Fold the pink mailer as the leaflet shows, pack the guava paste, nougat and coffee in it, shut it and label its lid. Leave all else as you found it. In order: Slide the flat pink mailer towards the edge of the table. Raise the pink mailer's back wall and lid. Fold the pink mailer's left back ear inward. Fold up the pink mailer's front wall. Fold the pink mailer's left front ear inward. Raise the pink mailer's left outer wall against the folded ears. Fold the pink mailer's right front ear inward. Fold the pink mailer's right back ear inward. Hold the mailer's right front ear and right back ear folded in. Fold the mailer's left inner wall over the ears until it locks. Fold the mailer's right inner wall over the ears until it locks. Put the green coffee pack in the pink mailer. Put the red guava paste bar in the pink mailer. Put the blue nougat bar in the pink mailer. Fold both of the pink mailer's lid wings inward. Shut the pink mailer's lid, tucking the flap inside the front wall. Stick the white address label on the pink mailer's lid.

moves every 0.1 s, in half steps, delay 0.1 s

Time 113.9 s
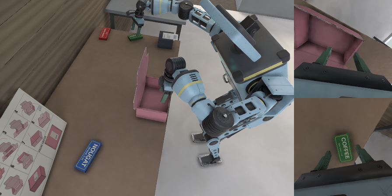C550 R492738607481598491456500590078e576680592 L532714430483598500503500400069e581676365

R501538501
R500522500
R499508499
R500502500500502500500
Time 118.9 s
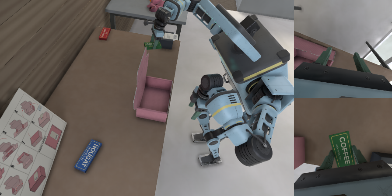C550 R523714536480598497482500598055e585668597 L569714405483598499503500400069e609678336

R542474405500512500500e463468458
R542474405500510500500e463460449
R542474405499510499500
R540474406499510499500
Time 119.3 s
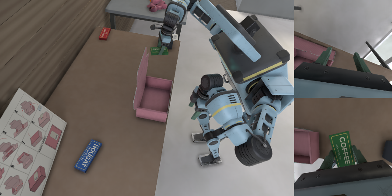C550 R532709515480598499490499600055e576661587 L569714405483598499503500400069e608679336

R536476405500510500500e455480431
R530482405500510500500
R513498403500510500500
R496512404500510500500
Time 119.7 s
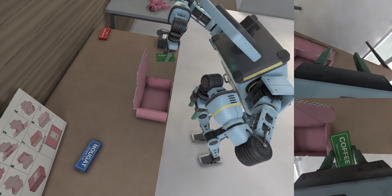C550 R539704494480598500498500600055e567656571 L569714405482598499503500400069e608678336

R484524403500510500500
R475530403499510501500
R471532402499510501500e475504400
R471532402499510501500
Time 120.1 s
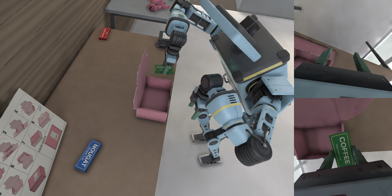C550 R535710472480598502506499600055e558655550 L569714405483598499503500400069e608678336

R471532402499510501500
R471532402499510501500
R471532405499510501500
R471530411499510501500
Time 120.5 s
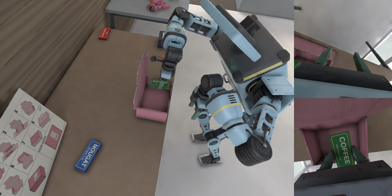C550 R529717450481598503514500599055e555658527 L569714405482598499503500400069e608678336

R476524429500508503500
R483516451500504503500
R491508475499502501500
R495502490
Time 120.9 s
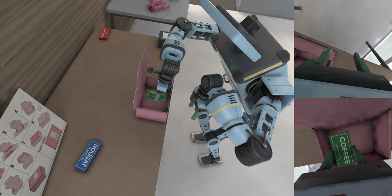C550 R525722436480598505519499598055e557664509 L569714405482598499503500400069e608678336

hold
hold
hold
R499510501
R496524502
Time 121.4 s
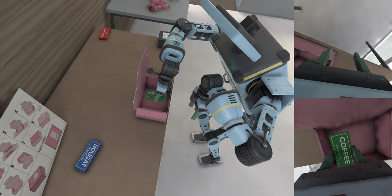C550 R525722436480598504520500598055e557664507 L569714405482598499503500400069e609678336

R493550502
R490572502
R494580500
R497576500
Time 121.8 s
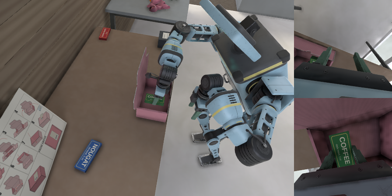C550 R523732436480598504519500598055e556670507 L569714405482598499503500400069e609678336

R499560501
R499540501500500500516
R500522500
hold
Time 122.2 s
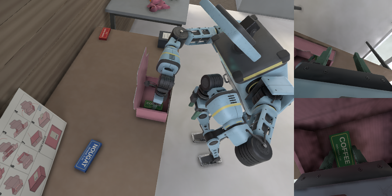C550 R523746436480598504519500598062e555677506 L569714405482598499503500400069e609678336

R500502500
hold
hold
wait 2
R500492500 L494502495501496499510
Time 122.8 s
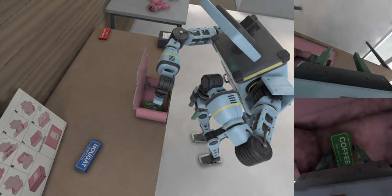C550 R523747436480598504519500598071e555678506 L569714405482598499503500400069e609678336

R500482500 L485506486501490499500
R500460500 L469514471503480497500
R503438500e504460504 L452522458504468496500e511510491
R509422503500498500500 L436528446505458494500e508508494
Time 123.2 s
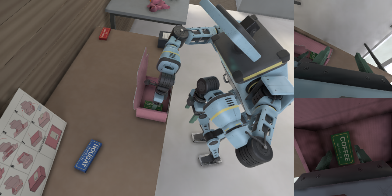C550 R523740436480598504519500598071e555675507 L563716400485599499515502401079e609680335

R516414506501494499510 L427528438507450493500
R528426526506486497500 L422530434507446493500
R543448545508476494500 L422534434505444494500
R553466566510466493500 L422532434504444493500
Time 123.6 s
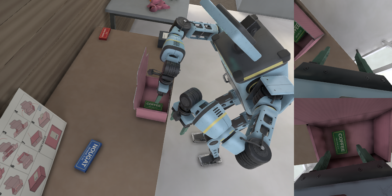C550 R528724440480598505511497599081e556664510 L547723386491600500551505414079e609682335

R561480581511460491500 L422532434504444493500
R553490590512458490500 L421530435503446494500
R541494598512458490500 L423530436500448494500
R525498602510460490500 L434526444500456494500
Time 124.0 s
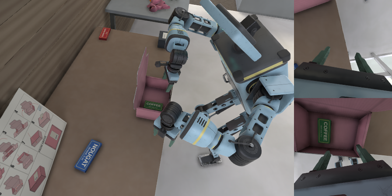C550 R540719458485599508481489598081e555659527 L530730372497600500582503443079e603685339

R511500609510462490500 L446520455500466497500
R501500610510466490500 L465512473499478499500
R497500609508468491500e522504597 L481506488499490499500
R493502608507470493500 L493502496500496500500e493496505
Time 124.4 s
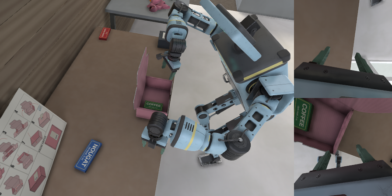C550 R542719481489599511454486588081e556660549 L520734363500600500593500462079e596687345

R490500608507470493500 Le501492499
R490500608508470491500
R488500607507470490500
R486500607505472491500
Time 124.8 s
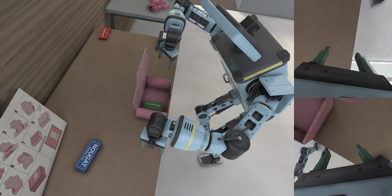C550 R540719505492599513434485574081e563663570 L520734363500600500593500463079e595686346

R483500607504472493500
R481500605504474493500e551516566
R478500603505476494500e549512556
R479500593505478494500
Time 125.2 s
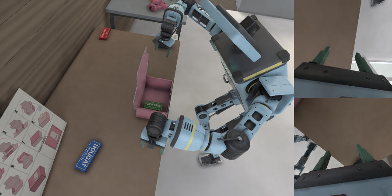C550 R536719529495599515420488558081e574667587 L520734363500600500593500463079e595686346

R482500579503480494500
R486500553503488497500
R493498529501494499500
R497500509501496499500
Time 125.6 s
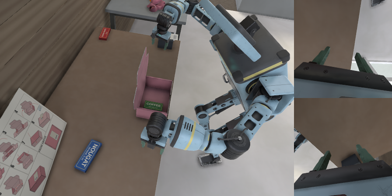C550 R533719544497599516413489548081e582671595 L520734363500600500593500463079e595686346

R499500501
R500500500
hold
hold
B506500500
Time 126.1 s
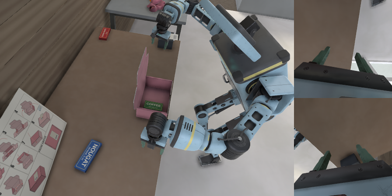C550 R533719545497599517412490547081e582671596 L520734363500600500593500463079e595686346

B516499500
B528497500
B539496500
B548495500
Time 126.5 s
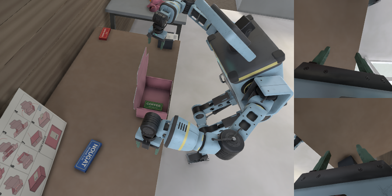C550 R524719544497599517412489547081e576671595 L512733362500600500593500463079e589686345

B555494500
B560493500
B563493500
B564494500
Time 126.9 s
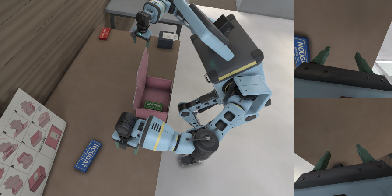C550 R499719544497599517412489547081e552671594 L486734362500600500593500463079e565686344

B562494500
B558494500
B552494500
B545495500
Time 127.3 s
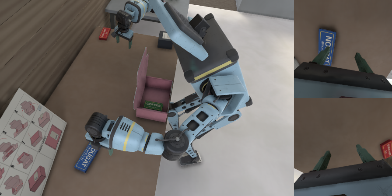C550 R471719542497599517412490547081e524671593 L459734360500600500593500463079e537686343

B536496500
B526497500
B515499500
hold
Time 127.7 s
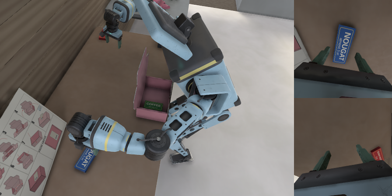C550 R457720542497599517412490547081e507671593 L444734360500600500593500463079e520686343

hold
hold
hold
hold
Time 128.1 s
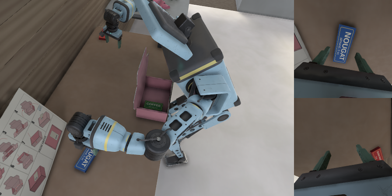C550 R457719542497599517412489547081e506671592 L444734360500600500593500463079e519686343

hold
hold
R497502509
R494504519500498500500
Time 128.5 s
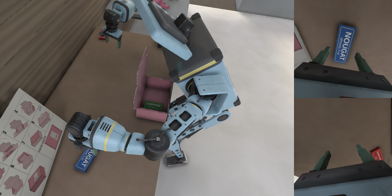C550 R457719542497599517412490547081e506671592 L444734360500600500593500463079e519686342

R485510540500492497500
R476514565501488496500
R469518583501488496500
R464520595503486497500
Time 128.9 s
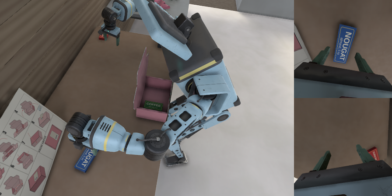C550 R453722553498599517409492541081e509673595 L444734360500600500593500463079e519686342

R463520599503484497500
R463522599501484496500e513508509
R461520598503484494500e509502505
R461520598504484496500e500502500
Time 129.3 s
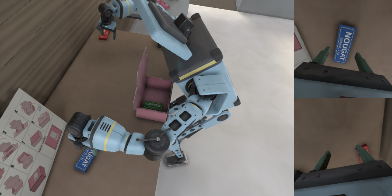C550 R445727575500598518405495530081e513677599 L444734360500600500593500463079e519686342

R463522599503484497500
R463520599503484497500
R461520595503484497500
R464518586503486497500
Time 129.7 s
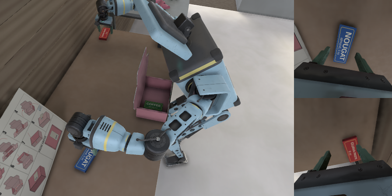C550 R437731597501598519402498518081e513678598 L444734360500600500593500463079e519686342

R473514568503490497500
R480510545501492499500
R488504522
R495500506
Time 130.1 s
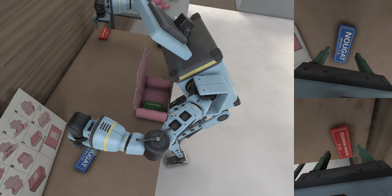C550 R432734610502598520401500511081e508679595 L444734360500600500593500463079e519686343

hold
R500500500
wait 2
R502508504 L500510500
R502520507 L501522499
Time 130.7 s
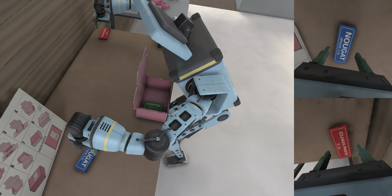C550 R431734611502598520401500511081e507679595 L444734360500600500593500463079e519686343

R503538511 L501538496
R505550513 L501550496
R503550511 L501550499
R502542504 L500540500
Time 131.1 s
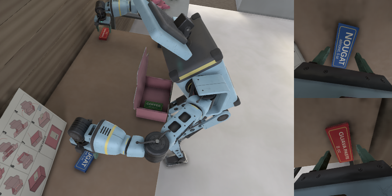C550 R432743613502598520401500511081e508682595 L444743359500600500593500463079e520689342

R500526500 L500524500
R500512500 L500510500
hold
hold
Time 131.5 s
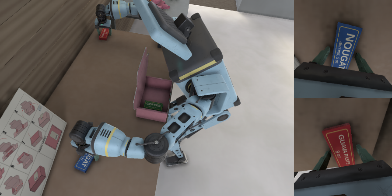C550 R432748614502598521401500511081e507684595 L444747359500600500593500463079e520692342

R500500500500500500497 L500500500500500500497
R500500500500500500496 L500500500500500500496
R500500500500500500497 L500500500500500500497
hold
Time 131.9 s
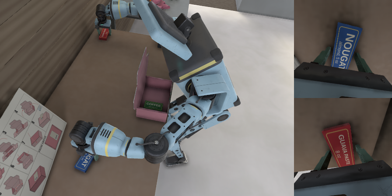C550 R432748614502598521401500511075e507684595 L444747359500600500593500463073e520692342

R500500500500500500497 L500500500500500500497
hold
R500500500500500500497 L500500500500500500497
hold
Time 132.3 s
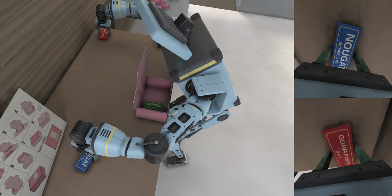C550 R432748614502598521401500511069e507684595 L444747359500600500593500463067e520692342

R500500500500500500497 L500500500500500500497
hold
R500500500500500500497 L500500500500500500497
hold
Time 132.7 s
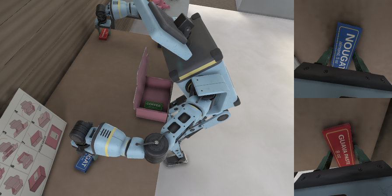C550 R432748614502598521401500511063e507684595 L444747359500600500593500463061e520692342

R500500500500500500497 L500500500500500500497
hold
R500500500500500500497 L500500500500500500497
hold
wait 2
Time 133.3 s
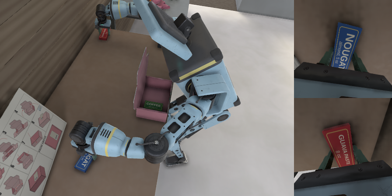C550 R432748614502598521401500511059e507684595 L444747359500600500593500463057e520692342

R500492500 L500494500
R500482500 L500484500
R501462496 L500464500
R507446490500498500500e509474505 L500448500e500490500
R517436475499492499500 L500448500e501474499
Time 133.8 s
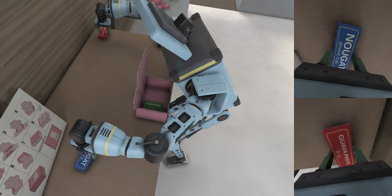C550 R432744613502598520401500511059e508683595 L444744359500600500593500463057e520691342

R529438456499484499500 L500460500e500474500
R543448436499478499500 L500474497
R551456422497474497500
R555460414497472497500 L500498500
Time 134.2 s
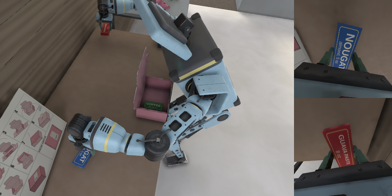C550 R438731604500598520400500500059e515678600 L444735359500600500593500463057e520687342

R556462413496470499500
R556464413494470497500
R553468410496470496500
R547476405497466497500
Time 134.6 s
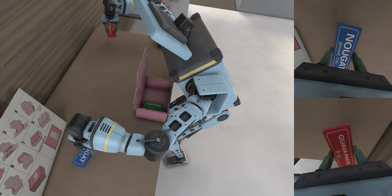C550 R450723585497599517402501478059e523679604 L444735359500600500593500463057e520687342

R543486401496464499500
R537494398494462497500e488484492
R531498395496462499500
R526498396496462499500
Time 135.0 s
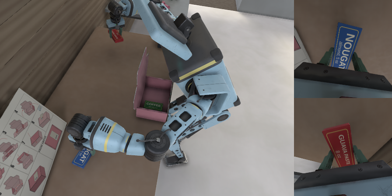C550 R459719564494599513412501453059e522677604 L444735359500600500593500463057e520687342

R520502402497464497500
R514500423499472499500
R511500447497480500500
R506500470497488500500
